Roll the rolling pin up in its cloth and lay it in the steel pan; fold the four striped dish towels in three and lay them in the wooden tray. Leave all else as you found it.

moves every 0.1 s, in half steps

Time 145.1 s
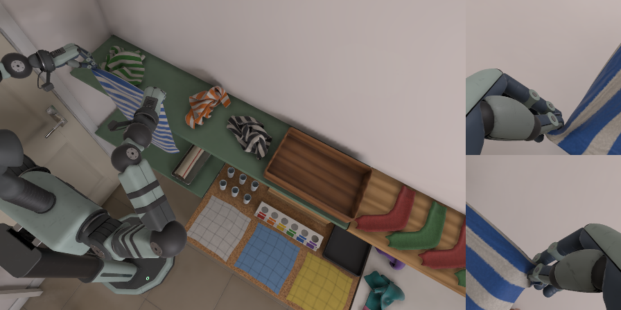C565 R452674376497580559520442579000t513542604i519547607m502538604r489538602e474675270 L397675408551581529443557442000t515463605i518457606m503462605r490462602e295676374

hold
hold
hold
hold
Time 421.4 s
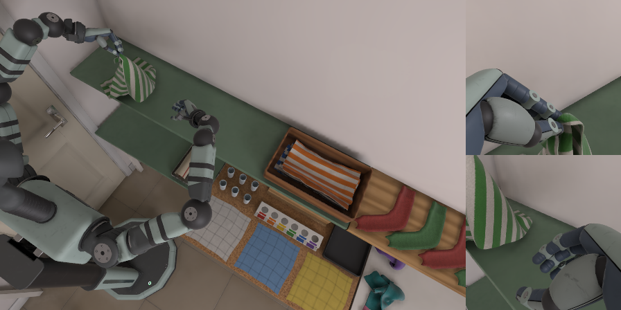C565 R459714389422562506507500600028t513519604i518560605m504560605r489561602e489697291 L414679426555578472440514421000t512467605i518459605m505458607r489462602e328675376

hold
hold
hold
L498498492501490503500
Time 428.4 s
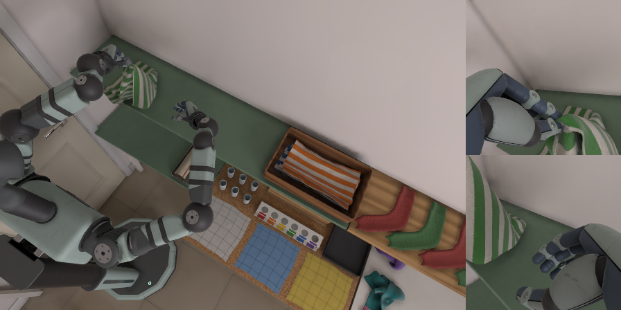C565 R460714390422562512515500599028t513519604i518560605m504560605r489561602e489697289 L422679415530590531536520409000t511467605i518459605m505458607r489462602e368663339

R499502497502514501500 L520502506505516496500
R501502498499512502500 L520502506505514496500
R501502498500512500500 L520502509506514497500
R503502499500514500500 L520502509505514498500
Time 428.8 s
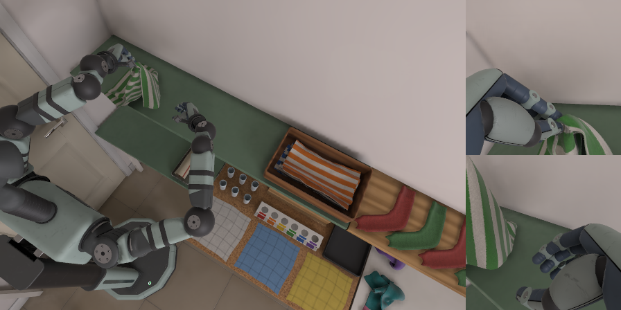C565 R461715390423561519524500597028t513519604i518560605m504560605r489561602e491698286 L427680417535588531526523406000t511467605i518459605m505458607r489462602e365662342

R501502498502514501500 L521502507504514497500
R501502498502512501500 L521502507504514497500
R501502498500512500500 L521502507506514497500
R500502500500514500500 L521502507506514497500
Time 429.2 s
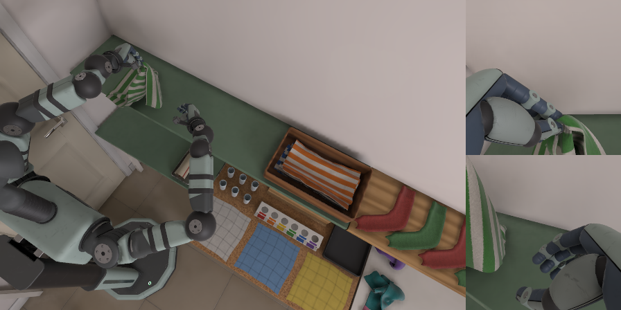C565 R463716390425561527533499594028t513519604i518560605m504560605r489561602e492699283 L433680419539587530517526405000t511467605i518459605m505458607r489462602e363662344

R500502500500514500500e504510497 L519502508506514497500
R501502498500512500500 L520502506504516497500
R501504498500512500500 L521502507504516497500
R501502498502514501500 L523502508506514497500
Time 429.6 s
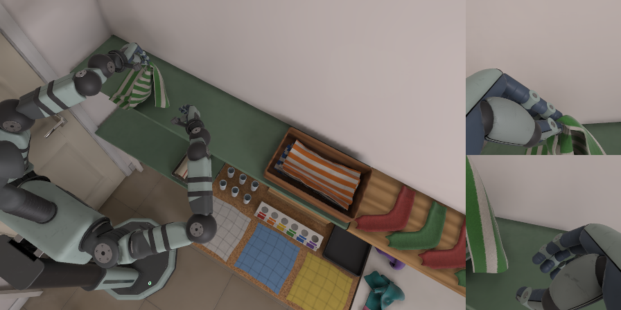C565 R464717390428560534542499591028t513519604i518560605m504560605r489561602e492701282 L438681420544585529507528404000t511467605i518460605m505458607r489462602e362663347

R501502498502514501500 L520502509506514497500
R501500498500514500500 L519502508504514497500
R498502499500512500500 L519502510504512497500
R500502500500512500500 L518504512504512497500
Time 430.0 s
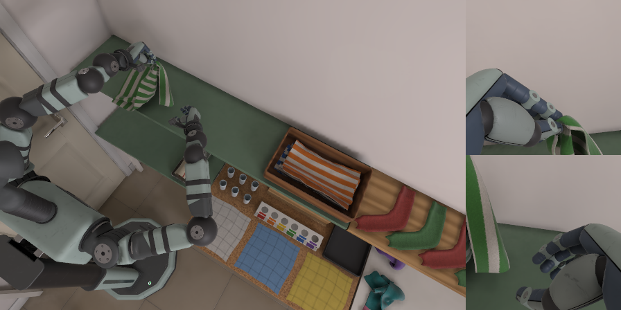C565 R464717390431560540550499587028t513519604i518560605m504560605r489561602e493701280 L443681422548584527499531405000t511467605i518460605m505457607r489462602e362665350

R501504498499514502500 L517504514504512497500
R501502498502514501500 L517504514502510496500
R500502500502512501500 L517504514503510495500
R500502500500512500500 L518504512505512496500
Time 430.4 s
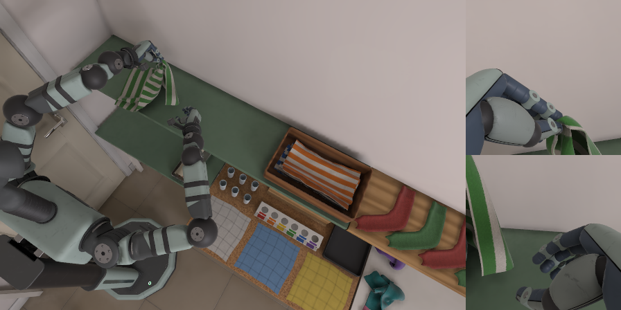C565 R466718391434559547558499582028t513519604i518560605m504560605r489561602e493701279 L448682425552582525493533406000t511467605i518460605m505457607r489462602e363667354

R498502499500514500500 L518504512504512497500
R498502499500514500500 L518504512502510496500e514514512
R501504498500512500500 L518506512502510496500
R501504498500512500500 L518506512504512497500
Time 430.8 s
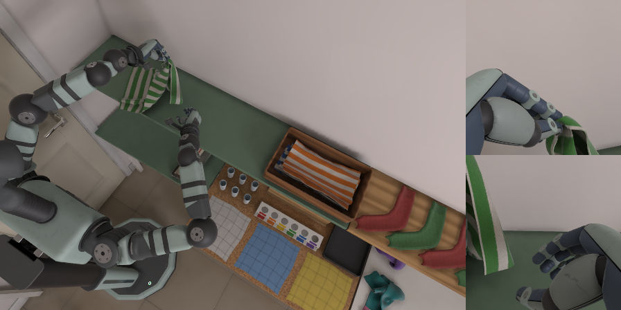C565 R467719391440559554566499575028t513519604i518560605m504560605r489561602e493701278 L454684429555580522485535408000t511467605i518460605m505457607r489462602e365669356

R501502498501514503500 L518504512504512497500
R500502500502514501500 L517502514503512495500
R500502500500512500500 L518504512503510495500
R500502500500512500500 L517504514502510496500
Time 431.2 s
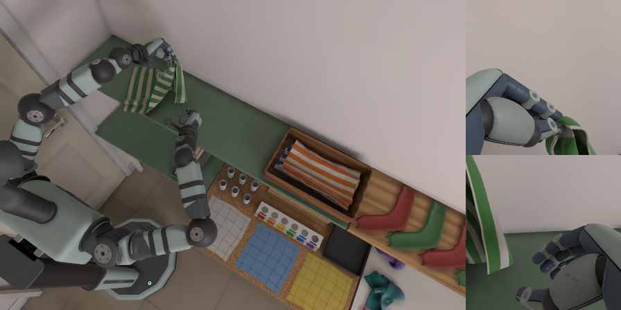C565 R468720391444558559572500569028t513519604i518560605m504560605r489561602e493700278 L458685431559579519479538410000t511467605i518460605m505457607r489462602e367673360

R498502499500514500500 L518506512504512497500
R501502498500514500500 L518504512504512497500
R501502498500514500500 L518504512502512496500
R500502500500512500500 L517504511502510496500
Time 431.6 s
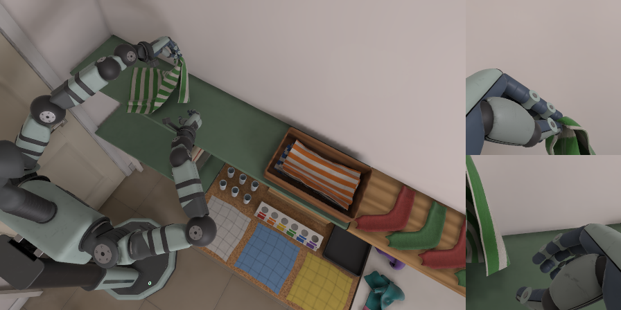C565 R469721391451558565580500560028t513519604i518560605m504560605r489561602e492699279 L464686434562577515471540413000t511466605i518460605m505457607r489462602e371679363

R498500499 L508504506502506496500
R496498498500502500500 L500500500
hold
hold
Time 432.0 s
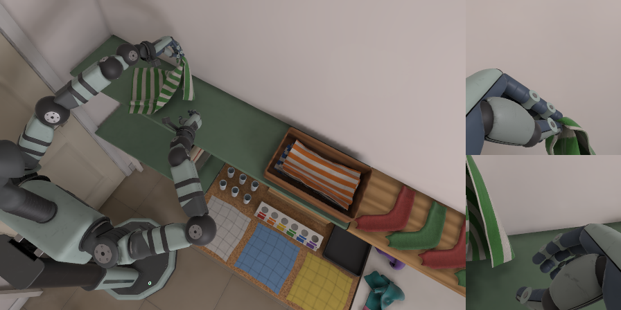C565 R469721392452558566581500559028t513519604i518560605m504560605r489561602e492698280 L465686435563577514470541414000t511466605i518460605m505457607r489462602e373681364

hold
hold
R496500503 L491500500
R494500503
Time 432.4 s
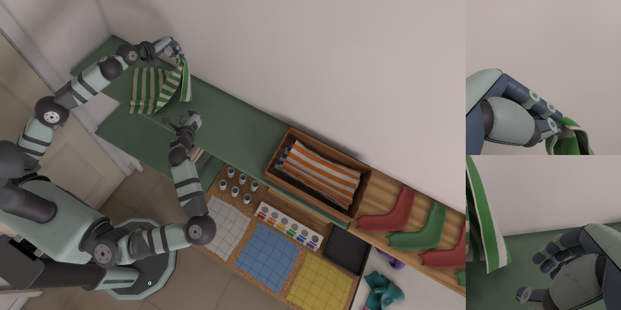C565 R469721392452558566581500559028t513519604i518560605m504560605r489561602e492698280 L465686435563576514470541414000t511466605i518460605m505457607r489462602e372681364

R495498502
hold
hold
hold
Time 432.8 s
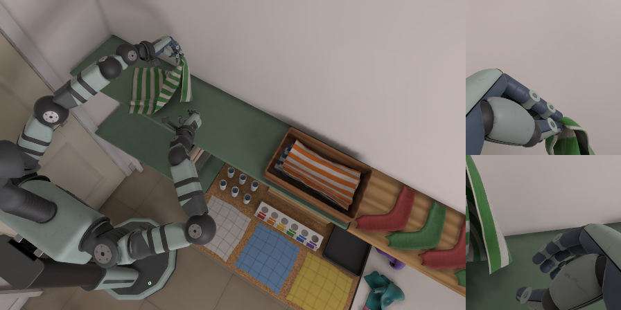C565 R469721392452558566581500559028t513519604i518560605m504560605r489561602e492698280 L465686435563576514470541414000t511466605i518460605m505457607r489462602e372681364

hold
L494500499
hold
hold
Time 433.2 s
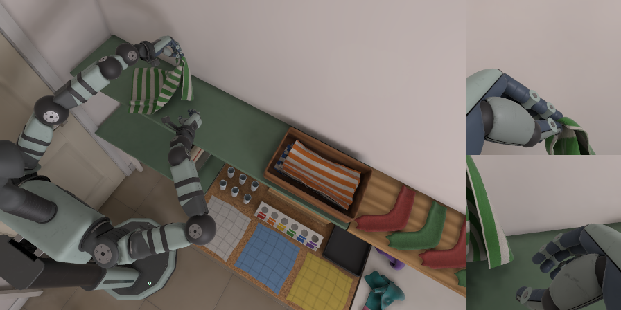C565 R469721392452558566581500559028t513519604i518560605m504560605r489561602e492698280 L465686435563576514470541414000t511466605i518460605m505457607r489462602e372681364

hold
hold
hold
hold
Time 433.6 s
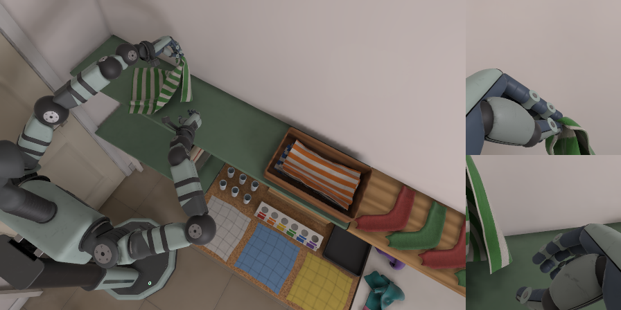C565 R469721392452558566581500559028t513519604i518560605m504560605r489561602e492698280 L465686435563576514470541414000t511466605i518460605m505457607r489462602e372681364

hold
hold
hold
hold
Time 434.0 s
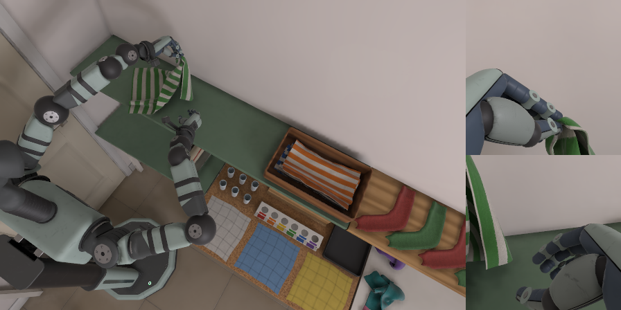C565 R469721392452558566581500559028t513519604i518560605m504560605r489561602e492698280 L465686435563576514470541414000t511466605i518460605m505457607r489462602e372681364

hold
hold
hold
hold
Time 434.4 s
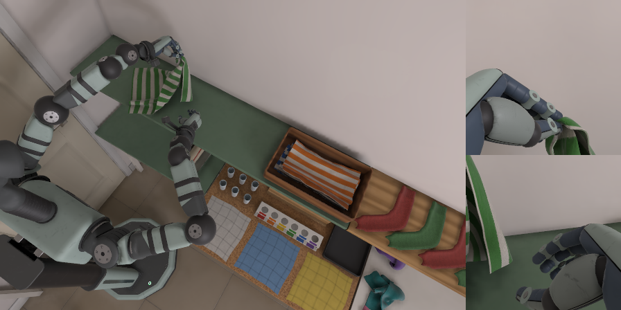C565 R469721392452558566581500559028t513519604i518560605m504560605r489561602e492698280 L465686435563576514470541414000t511466605i518460605m505457607r489462602e372681364

hold
hold
hold
hold
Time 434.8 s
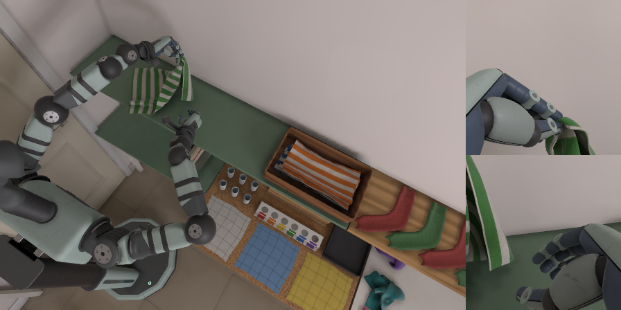C565 R469721392452558566581500559028t513519604i518560605m504560605r489561602e492698280 L465686435563576514470541414000t511466605i518460605m505457607r489462602e372681364

hold
R492502502504514502500t500497500i500503500m500503500r500503500
R489508508506526501500t500493500i500507500m500507500r500506500
R486510509506530501500t500493500i500507500m500507500r500507500e489492537
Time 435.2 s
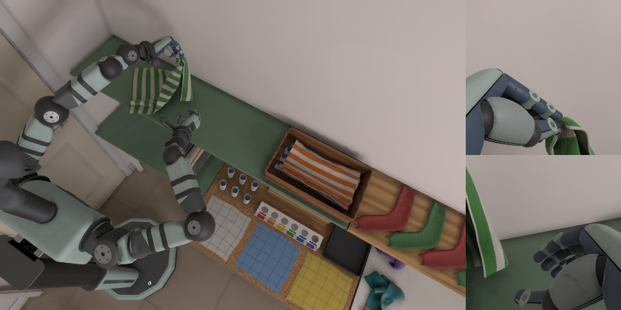C565 R468722393458556571586499551034t513516604i518563605m504563605r489563602e491697282 L465686435563577514470541414000t511466605i518460605m505457607r489462602e372681364

R485508510508530502500
R485510510508530502500
R488510509508530502500
R486508509509530500500t500499500
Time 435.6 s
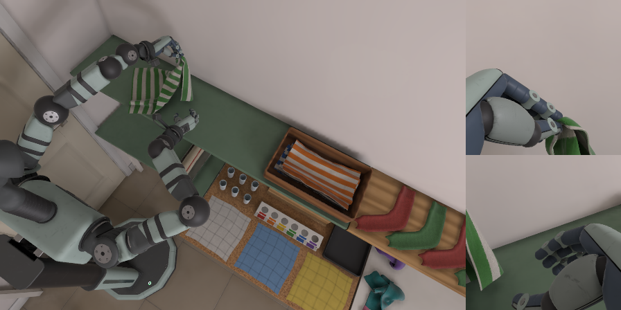C565 R467724396476550583596498529043t512512604i518567605m504567605r489568602e487694292 L465686436563576514470541414000t511466605i518460605m505457607r489462602e372681364

R486508509507530499500
R485510510506530501500e448472567
R485510510508530502500e437466566
R485508510508532502500e428466566
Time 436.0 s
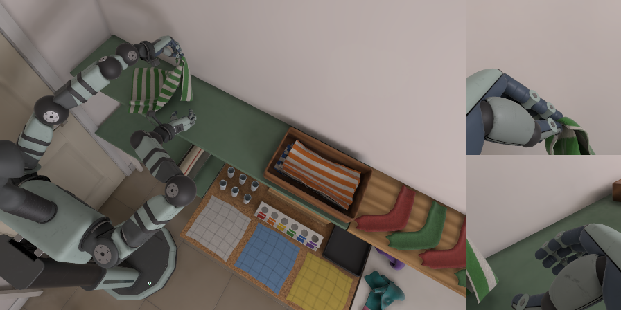C565 R465726398492546588599498510043t512511604i518567605m504567605r489568602e476687305 L465686435563576514470541414000t511466605i518460605m505457607r489462602e372681364

R485508510508532502500e420468564
R485510510508530502500e405462558
R488510509508530502500e396462551
R488508509508532502500e393474547
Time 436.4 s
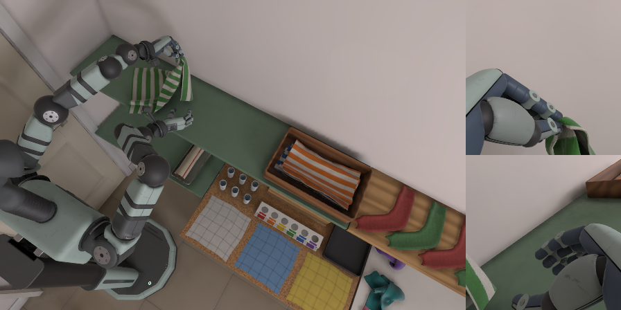C565 R464729401514541590599499485043t512511604i518567605m504567605r489568602e457679317 L464686436563576514470541414000t511466605i518460605m505457607r489462602e372680364

R488508509508530502500e402490543
R493504505506518501500e440498527
hold
hold
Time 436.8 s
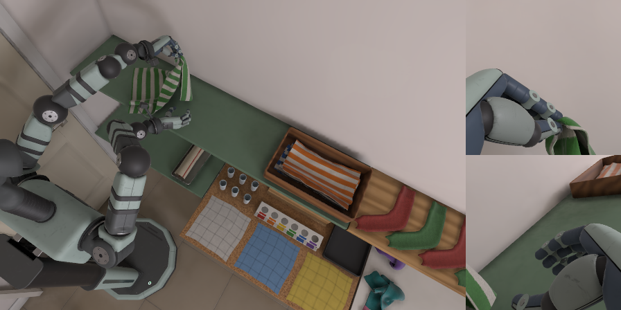C565 R463729403524538590597500474043t512511604i518567605m504567605r489568602e444677322 L464686436563576514470541414000t511466605i518460605m505457607r489462602e372680364

hold
hold
hold
R497498496
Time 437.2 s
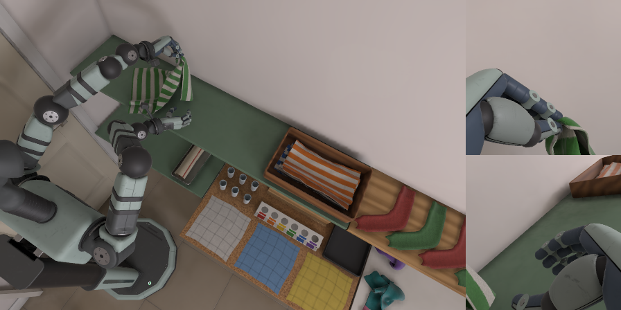C565 R463729402524538590597500474043t512511604i518567605m504567605r489568602e444677322 L464686436563576514470541414000t511466605i518460605m505457607r489462602e372680364

hold
hold
hold
R498502508
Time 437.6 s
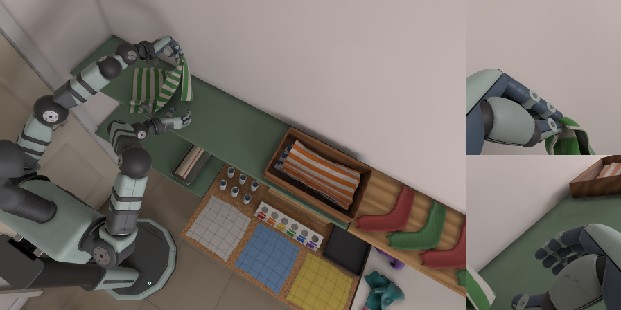C565 R463729402524538590597500474043t512511604i518567605m504567605r489568602e444677322 L464686436563576514470541414000t511466605i518460605m505457607r489462602e372680364

R495506518e482510513
R494506524e475510516
R493504526e475510516
R496506525e479512518
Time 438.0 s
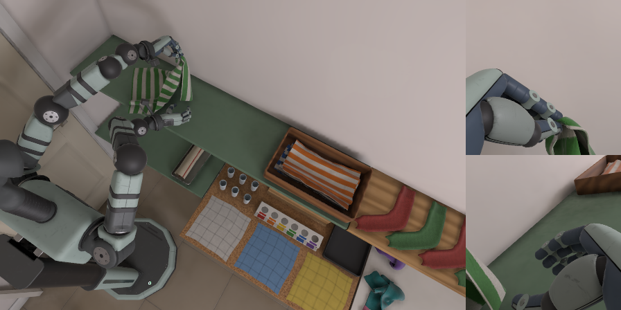C565 R462731408524538589597500474043t512511604i518567605m504567605r489568602e440679324 L464686436563576514470541414000t511466605i518460605m505457607r489462602e372681364

R496506525e480514516
R497504523
R495506522
R497506523
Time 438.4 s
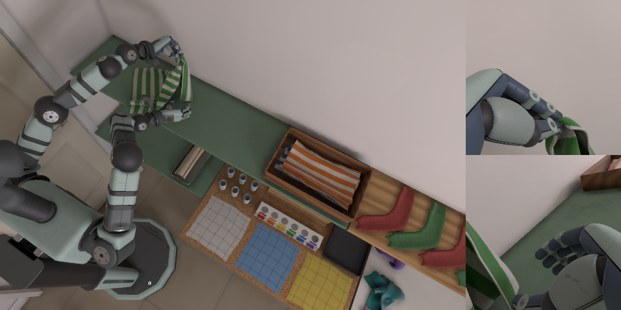C565 R462732413524538590597500474043t512511604i518567605m504567605r489568602e436681327 L464686436563576514470541414000t511466605i518460605m505457607r489462602e372681364

R498506524
R504504522
R507506522
R508506523
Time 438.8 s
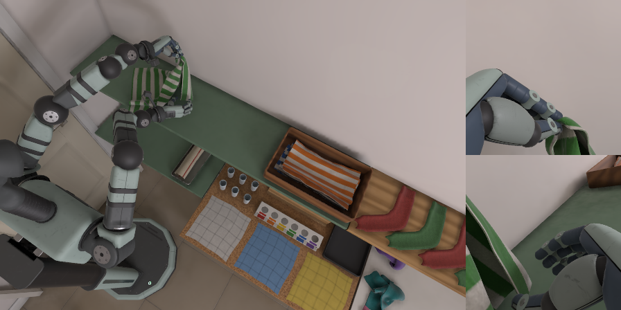C565 R463734419524538589597500474043t512511604i518567605m504567605r489568602e435685330 L464686436563576514470541414000t511466605i518460605m505457607r489462602e372681364

R507504520
R503502511
hold
R499498497
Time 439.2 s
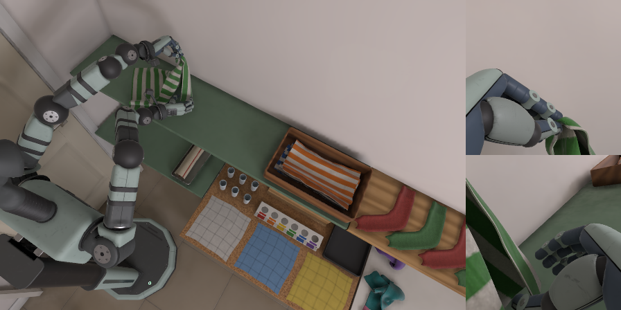C565 R464735422524538589597500474043t512511604i518567605m504567605r489568602e434687332 L464686436563576514470541414000t511466605i518460605m505457607r489462602e372681364

hold
hold
hold
R505500496
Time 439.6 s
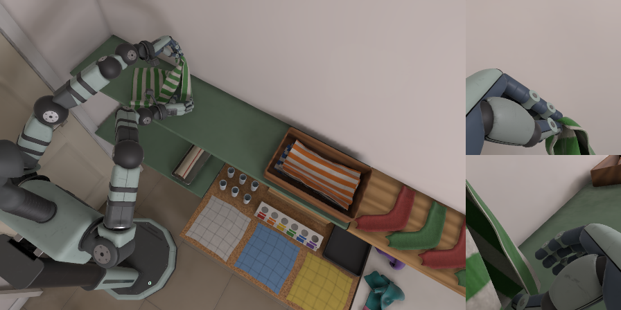C565 R464734422524538590597500474043t512511604i518567605m504567605r489568602e435687332 L464686436563576514470541414000t511466605i518460605m505457607r489462602e372681364

R508500493
R512500491
R512498491
R512496491
